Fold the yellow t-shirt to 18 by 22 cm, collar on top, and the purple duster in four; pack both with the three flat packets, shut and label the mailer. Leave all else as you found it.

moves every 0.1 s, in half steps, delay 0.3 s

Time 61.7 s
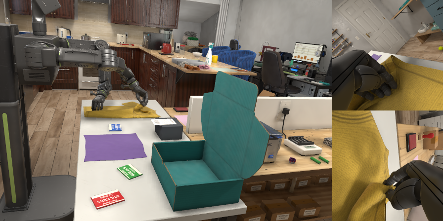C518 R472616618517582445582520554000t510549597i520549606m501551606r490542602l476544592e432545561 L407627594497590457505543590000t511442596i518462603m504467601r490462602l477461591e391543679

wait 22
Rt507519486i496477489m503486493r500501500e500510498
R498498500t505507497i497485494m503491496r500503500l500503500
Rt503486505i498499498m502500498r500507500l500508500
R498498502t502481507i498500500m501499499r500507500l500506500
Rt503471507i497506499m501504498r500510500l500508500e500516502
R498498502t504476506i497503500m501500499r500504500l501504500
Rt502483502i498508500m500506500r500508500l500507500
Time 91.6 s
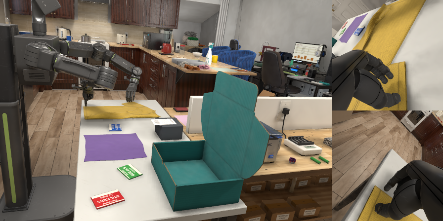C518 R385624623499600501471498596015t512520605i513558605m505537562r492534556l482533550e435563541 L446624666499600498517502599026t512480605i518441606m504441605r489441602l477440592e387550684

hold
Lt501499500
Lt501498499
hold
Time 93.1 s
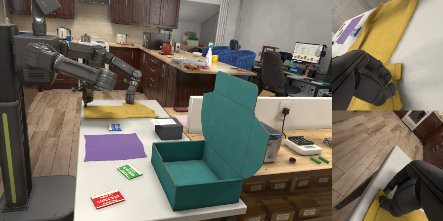C518 R385628623499600501471499596000t513533601i514547602m505537559r492534553l483533548e434566541 L445628664499600497519503598001t514463600i517451603m504448603r489448602l477447592e387552682

R501500492t501512495m500500498r500500498 L498500491t501492497i500508498m500504500r500503500l500503500
R501500492t502514495i503486495m500500498r500500498l500500498 L498500491t501491497r500503500l500503500
Ri502486494r500501498 Li500509497
R501500494m500501498l500501499 L497500493t501490496m500503499r500502500l500502500
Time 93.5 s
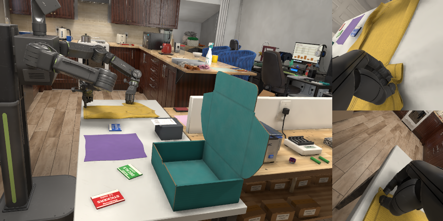C518 R385628622499600501471499596000t513534602i514548603m505537556r492533551l482533546e434566540 L445628664499600497519503598000t514463601i517451604m504451603r489451602l477450592e387552682

R499500494t501515494i500485493 L495500493t501489496i499510497r500502500l500502500
R499500494r499501499 L495502493
Rl500501499 Lm500503499
Ri500484493 L499502496t501488495i500511496r500501500l500501500
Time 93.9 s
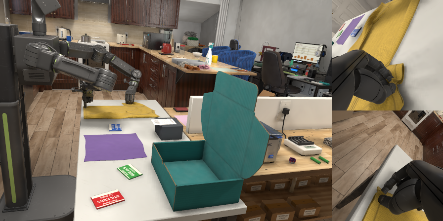C518 R385628621499600501471499596000t514534603i517547604m505537554r492534548l482533544e434565539 L445628663499600497519503598000t514463601i518451604m504453604r489454602l477453592e387552683

Rr500501499 Lr500501500l500501500
Rl500501500 Lm500503499
Rr500501499 Li499511496r500501500l500501500
Ri500484493
hold
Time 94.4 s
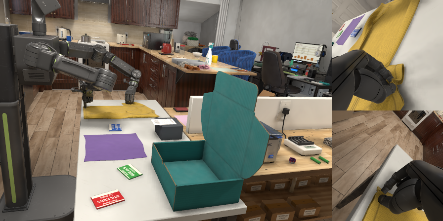C518 R385628621499600501471499596000t514534603i517547604m505538553r491535547l482535543e434565539 L445628662499600497519503598000t514463602i518452605m503454603r489456602l477455592e387551683

Rt501516493 Lt501487494i500512496r500501500
hold
Lm501503499l500501500
Ri503483493
R500500498 L498498498502498500500
R500496498502500498500 L499490494502494500500t501486494
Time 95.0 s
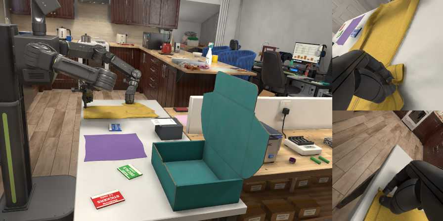C518 R385628621499600501471499596000t512534603i514547604m505538553r491536547l482535543e434565539 L445628662499600497519503598000t514463602i518452605m503455604r489458602l476455592e387551683

R501492496504500501500t502517493 L500478488504488501500
R499488496506500501500 L504464478506482499500m500504499r500501500
R499484494506500501500 L507454473510478500500i498512495l500501500
R499482494508500501500t502518492i502483492 L508450467510474500500
R500484492508500501500 L509452463510474500500
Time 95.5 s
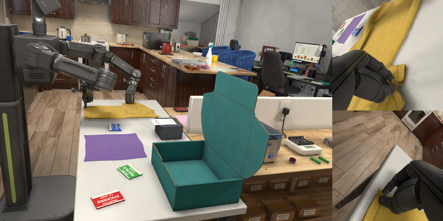C518 R386627621499600502471498596000t513533603i514546604m505538553r491536547l482535543e434565538 L445626661499600498515502599000t514463602i518452606m504455604r489458602l476456592e386549684

R501486492508500501500i502482492 L509454461510474500500t502486494
R502488490507500503500 L510456457512476502500i500513495
R500488490509500504500 L510456455512478502500
R500490488509500504500 L514458450514478501500
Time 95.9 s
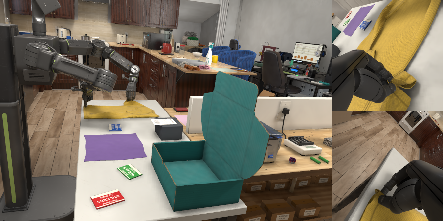C518 R386624620498600506471494596000t514534603i517546605m505538553r491536547l482535543e435565535 L447618656499600504501496600000t513463602i517452605m504455604r489459602l476457592e385541686

R502492488510500502500 L514462448514480501500m500504498r500501500e514462478
R502492488510500502500 L514466446514480501500e517466475
R503494486510500502500 L514472446512480500500e519474473
R503496486509500504500 L515480444514478501500e522480470
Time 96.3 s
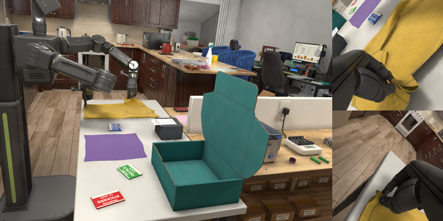C518 R386623619497599511471489595000t512534603i514546605m505538553r491536547l482535543e435566530 L449612649497599511488488599000t513463602i518452606m504455605r489459602l476457592e386533684

R503498486509500504500 L515490444514478501500e525482464
R501498486509500504500 L515500444516480499500e528488460
R501500484512500502500 L515508442516480499500e531492455
R503500484512500502500 L515516442516480499500e534492447
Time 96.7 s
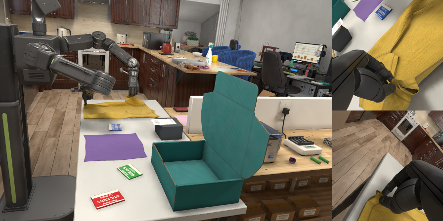C518 R387622617495599516471483594000t512534603i514546605m505538553r491536547l482535543e434567525 L452607641494598519477480595000t513463602i518452606m504455604r489460602l476457592e389528679

R503500482511500504500 L515520442516480499500e538492438
R503500482511500504500 L515524444517480497500e537492436
R503502484511500504500t503518492 L514528448517480497500e534502439
R503502486512500502500 L513530452515482497500e530514447
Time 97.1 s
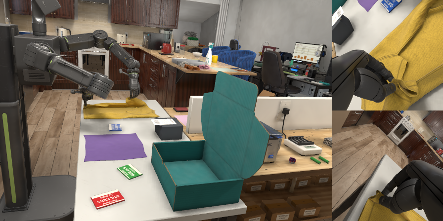C518 R387622615493597522472477593000t512534603i514546605m505538553r491536547l482535543e433569519 L454609632491596527466472590000t513463602i518453606m504455604r489460602l476457592e395526671

R503504486512500502500 L512530457513484496500e527524456
R500504488510500502500 L509528465511488496500e521524465
R500504492507500503500 L505522472509490498500e515524474
R499504494 L502518480e512522482
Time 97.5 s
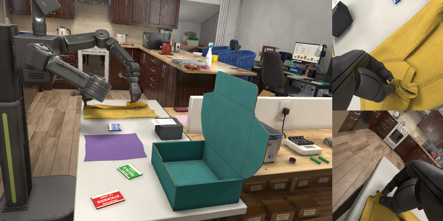C518 R388622613491596528472471592000t512534603i514546605m505538553r491536547l482535543e432570515 L457613625489593534457465583000t513463602i518453606m504455604r489460602l476457592e399526663

L500510488502496498500e506514491
hold
hold
hold
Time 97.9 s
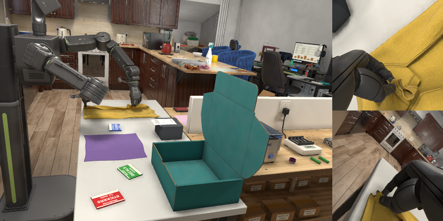C518 R388623611490594532473466590000t512534603i514546605m505538553r491536547l482535543e430571511 L458617620488592538452461578000t513463602i518453606m504455604r489460602l476457592e401530659

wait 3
R498498502 L497500504
R497500504
hold
R498500502
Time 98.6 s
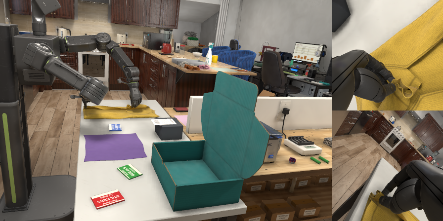C518 R389623611490594532473466590000t512534603i514546605m505538553r491536547l482535543e430571511 L458618619488592538451461578000t513463602i518453606m504455604r489460602l476457592e402530658

hold
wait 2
L498496500500506502500
R498500500502500500500 L498496498499512504500e501522506
R498500498 L501494496497522507500
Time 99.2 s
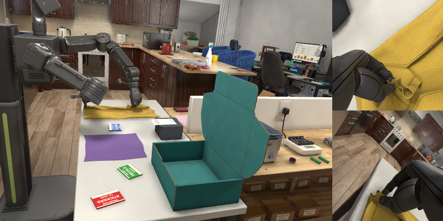C518 R388623611490594532473466590000t512534603i514546605m505538553r491536547l482535543e430572511 L458618619488592538451461578000t513463602i518453606m504455604r489460602l476457592e402531658

R498500498504500501500 L501494496494528511500e502546509
R499500496 L501496494493532513500
L501496494492534513500
R499500496502500500500 L503496494492536513500
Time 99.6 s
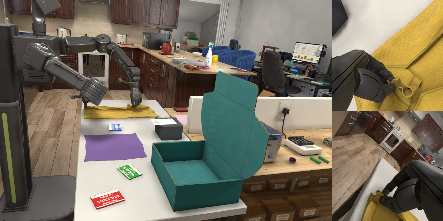C518 R389623611490594533473465590000t512534603i514546605m505538553r491536547l482535543e430572511 L459618619488592538458460582000t513463602i518453606m504455604r489460602l476457592e402533659

R499500496504500501500 L503496494492536513500
L503498493492536513500
R499500496504500501500 L501498492492536513500
L501500492492536513500
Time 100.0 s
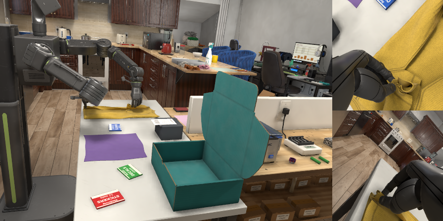C518 R389623611489593535473464589000t512534603i514546605m505538553r491536547l482535543e429572509 L459617618489592536478462590000t513463602i518453606m504455604r489460602l476457592e402539659

R499502496504500501500 L503500493492536511500
L503502493490536510500
R499502496 L503504493490536510500
R499500496502500500500 L503504494492532511500
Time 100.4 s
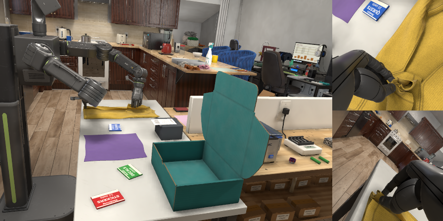C518 R389623610489592537473462588000t512534603i514547605m505538553r491536547l482535543e429573508 L460617617489593534499466594000t513463602i518453606m504455604r489460602l476457592e404545655

L501506494492530509500e510522437
R498500498502500500500 L499506496495524507500e510508437
R498502498502500500500 L501502496495518503500e509498443
hold
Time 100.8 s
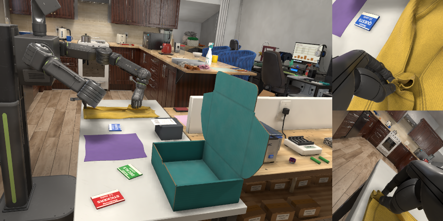C518 R389623609489592538473460588000t512534603i514547605m505538553r491536547l482535543e428573506 L461618615490595531522472593000t513463602i518453606m504455604r489460602l476457592e406551645

hold
hold
hold
hold
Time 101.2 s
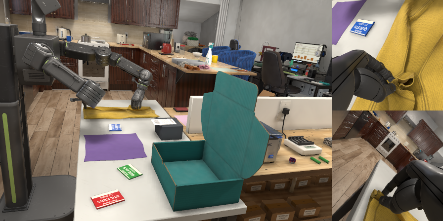C518 R389624609488591539473460588000t512534603i514547605m505538553r491536547l482535543e427573506 L462619615490595530530474592000t513463602i518453606m504455604r489460602l476457592e407550639

hold
hold
hold
R498498502 L494498501
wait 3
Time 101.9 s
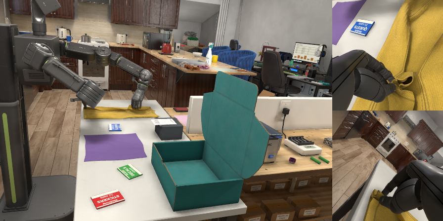C518 R389624609488591539474459588000t512534603i514547605m505538553r491536547l482535543e427573506 L462619615491595530530474592000t513463602i518453606m504455604r489460602l476457592e407550639

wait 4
L494498499496500499500
L493496495492498499500t501492497i499508497m500502499r500497500l500498500
L493496493489496496500t500504500i499500499m500495500r500490501l500493500
L493494493489494496500t500507502i499498500m500495501r500493499l500492500
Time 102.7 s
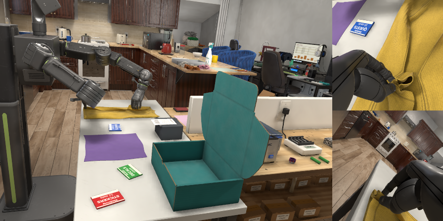C518 R389624609488591539473459587000t512534603i514547605m505538553r491536547l482535543e427573506 L462619615491595530530474592000t513463602i518453606m504455604r489460602l476457592e407549639

L493494493487494493500t500514502i500492500m500489501r501492499l500489500
L493494493487494493500t500509502i500495500m500496501r500495499l500494500
L493494493487494493500t500510501i500492500m500493500r500491500l500493500
L493494493487494495500t500502500i500498500m500499500r500495501l500497500
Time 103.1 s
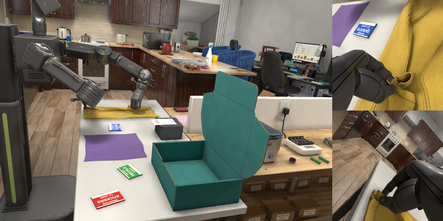C518 R389624609488591539473459587000t512534603i514547605m505538553r491536547l482535543e427573506 L461618613492597524527479594004t513467603i517452605m504451605r489452602l476451592e407548644

L493494493487494495500t500506500i500494500m500494500r500492500l500493500
L494494491487494495500t500501500i500499500m500499500r500498500l500498500
L493494493489494496500t500507500i500494500m500494500r500493500l500493500
L493496493489494496500t500510500i500490500m500490500r500490500l500489500
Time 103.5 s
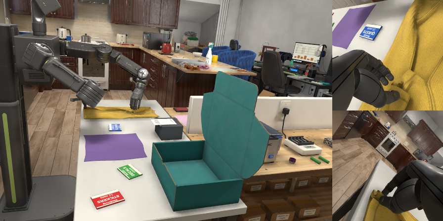C518 R389624609488591539473459587000t512534603i514547605m505538553r491536547l482535543e427573506 L461618612494598518524484596020t513477605i518444605m503444605r490445602l476444592e406546648

Lt500510500m500490500
L494498497494498497500
hold
Lr500499500
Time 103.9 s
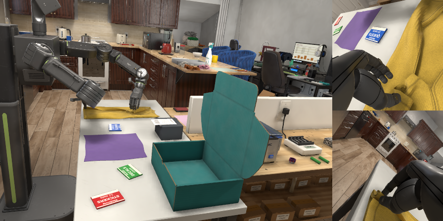C518 R389624609488591539473459588000t512534603i514547605m505538553r491536547l482535543e427573506 L460617610496599510520491598036t513485605i518436605m503436606r490435602l476433592e405546653

hold
L498498500
L497496506498498500500
R498500500496500499500 L495494513494494499500
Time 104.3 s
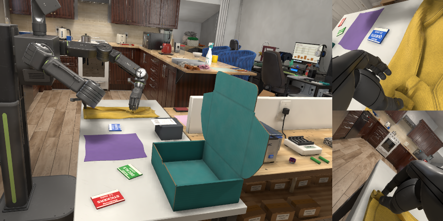C518 R389624609488591539473460588000t512534603i514547605m505538553r491536547l482535543e427573506 L460617610497600508519492598045t513489605i518432605m503432605r490432602l476430592e404545654

R498500498494500499500t503516494i503484493m500500501r500500501 L496492524488486500500
R498498498491500496500t502508497i502491496m500498503r500499503l501499503 L495490536482480499500
R498498498487500495500t501498500i500501500m500498506r500498507l501498505 L495492540478476498500
R496498497485500495500t501494501i499504501m500500508r500499505 L495494540474474497500
R496498497485500495500t501491501i499507501m500501506 L496498534474474497500
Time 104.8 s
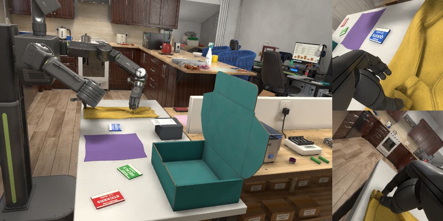C518 R389624609488592538473461588000t512534603i514547605m505538553r491536547l482535543e428573506 L460616611497600505516495599045t513489605i518432605m503432605r490432602l476430592e403545657

R496498497485500495500i499506500r500500502l500500501 L499502526474474497500
R498498498485500495500t500494501i499505500m500500502l500500501 L500512520474474495500
R498498498485498495500t500497500r500500502l500500501 L501526514474472497500
R498498498487498495500t500497500i500503500l500500501 L502532513474474497500
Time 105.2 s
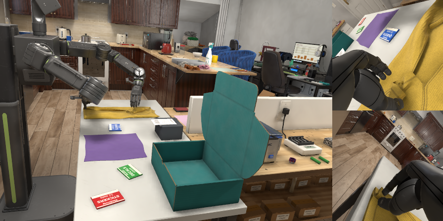C518 R389624608491595529473469591004t513527604i513551606m505537561r492534553l482533548e430569510 L460616618499599490500510599045t513489605i518432605m503432605r490432602l476430592e398548669

R498498498487500495500r500500501l500500501 L504530509476474498500
R498496498487500495500t500497500i500503500 L508522500480478496500
R499496496485500495500 L515512485486480497500
R499496496485500495500t500497500i500503500 L520504469491484496500
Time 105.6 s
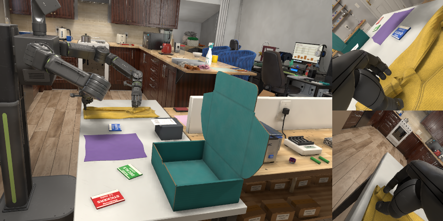C518 R389624608493597522471478593010t513523605i513555605m506537562r492534555l482533549e432566513 L460620620503597476486524596045t513489605i518432605m503432605r490432602l476430592e393555674

R499498496485500495500 L526500458493486497500
R498498498485500495500t500497500i500503500 L529498453494488497500
R498498498485500495500 L529498453
R498496498485500495500t500497500i500503500 L529496455
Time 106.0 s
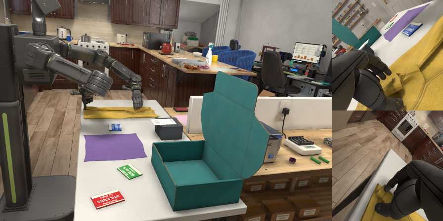C518 R389623607496599513471486595015t513520605i513558605m506536562r492534555l482533549e434563517 L463622617508595469476532592045t513489605i518432605m503432605r490432602l476430592e393558673

R500496498487500495500 L527494456
R498496498487500495500t500497500i500503500 L526492458
R500496498487500495500 L524490458
R498496498485500495500t500497500i500503500 L520486461
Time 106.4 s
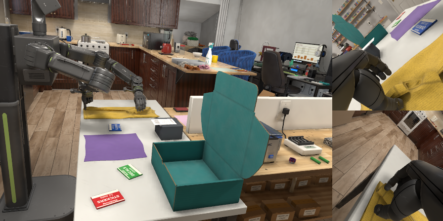C518 R390623606499600505471495595019t512517605i513561605m506536562r492534555l482533549e436560522 L469622609510594467472534590045t513489605i518432605m503432605r490432602l476430592e397560667

R498496498487500495500 L516482466
R498496500489500496500t500498500i500502500 L511478472
R498498500492500499500 L508480479
R498498500494500499500 L505484485
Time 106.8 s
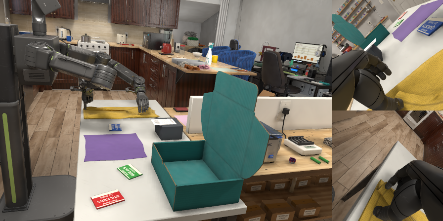C518 R390623606501600498471502596022t512515605i513564605m506536562r492534555l482533549e436558525 L472620603510594467472534590045t513489605i518432605m503432605r490432602l476430592e399560662

hold
hold
hold
hold
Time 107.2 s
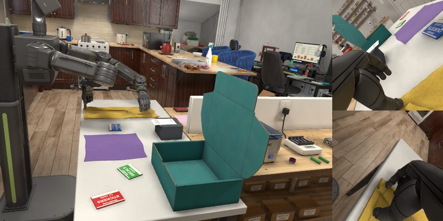C518 R390622606502600492471508595025t512513605i513565605m506536562r492534555l482533549e437555528 L474617600510594467472534590045t513489605i518432605m503432605r490432602l476430592e401559659

hold
hold
L498498500
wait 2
R496496511498500500500 L498494502l500501500
R491494525496500499500 L497490506500498500500t500499500r500502500
R491494537494500497500 L496486511502496500500t500494500i500503500m500502500l500502500
R488496541493500497500e499486561 L495482515502494500500t500498500i500502500l500501500
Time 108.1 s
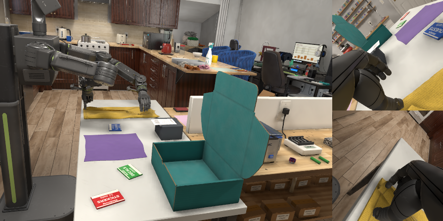C518 R390622606502600491471509595025t512513605i513565605m506536562r492534555l482533549e437555529 L475617599510594467472534590045t513489605i518432605m503432605r490432602l476430592e401558658

R494508529 L497478518502494500500t500496500i500503500r500501500l500502500
R499520514 L495478517502494500500t500490498i500506499m500504499r500502500l500502500
R506520489498500500500 L497478518502494500500t500497500i500502500m500501500
R510512467 L497476518502494500500t500492499i500504500m500503500r500503500l500502500
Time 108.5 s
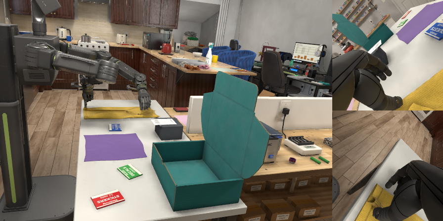C518 R389622612504599488471513595025t512513605i513565605m506536562r492534555l482533549e437554538 L475614601510594468470534589040t513486605i518434605m503434605r490433602l476432592e400556661

R513504452 L495476517502494500500t500504500i500499500m500501500
R514500446 L495476517500492500500t500503500i500501500m500502500r500502500
R514500446 L495478517500494502500l500502500
R514496448 L497478518502494502500t500500501i500501500m500502500r500502500
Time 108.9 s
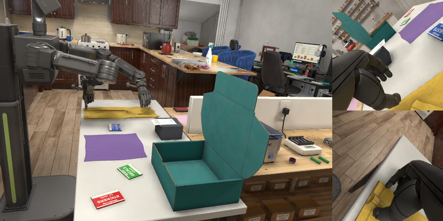C518 R390624609504599487471514595025t512513605i513565605m506536562r492534555l482533549e437554536 L475612604511595469467533589030t513480604i518438605m503436605r490436602l476434592e399553664

R515490454 L497478518502494500500t500496500i500502500m500501500l500502500
R513482462 L497478518502494500500t500499500m500502500r500502500
R511474472 L495480517502494500500t500496499i500502500l500502500
R512466482 L495480515502494500500t501491498i500505499m500503499r500501500
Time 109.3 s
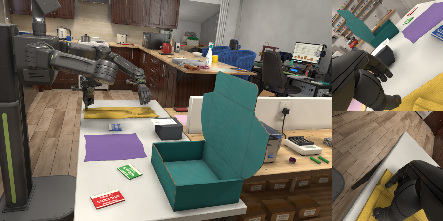C518 R393624601504599487471513595025t512513605i513565605m506536562r492534555l482533549e437553527 L474608607512595470464532587032t513483604i518439605m504438605r490438602l476436592e398550668

R510466488 L496484511t500498500i500501500m500501500r500501500
R507470493 L497488507t500503501i500499500
R505480497 L497492506500498500500
hold
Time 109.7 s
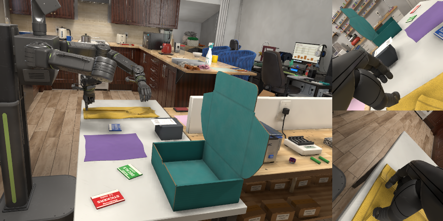C518 R395619596504599487471513595025t512513605i513565605m506536562r492534555l482533549e437547520 L474605610513595472460531586021t513476603i518443605m504441605r490439602l476438592e397546671

hold
L498498500
hold
hold
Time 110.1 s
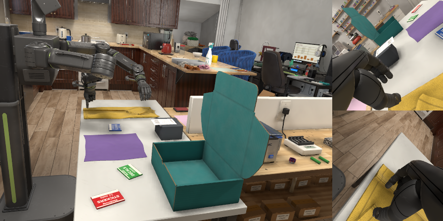C518 R396617596504599487471514595025t512513605i513565605m506536562r492534555l482533549e437545519 L474604611513595472459531586028t513481605i518440605m504440605r490440602l476438592e396546671

L500498500
L506490499495496495500
L520476504486488487500e497508507
L539456511478476478500e489504516
L558440529473462469500e481502525
L571430554472446464500e480504531
L579434588476430467500e475506536
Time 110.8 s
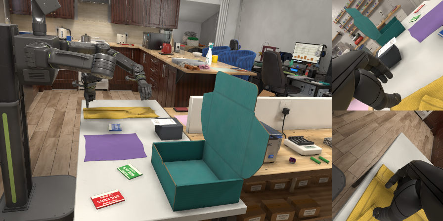C518 R396617596504599487471514595025t512513605i513565605m506536562r492534555l482533549e437545519 L475603611516594470458534584028t513481605i518440605m504440605r490440602l476438592e396546672

L574446626482418474500e468506543
L556470657494408491500e463504546
L524504673504408513500
L488536673510416534500e464480542
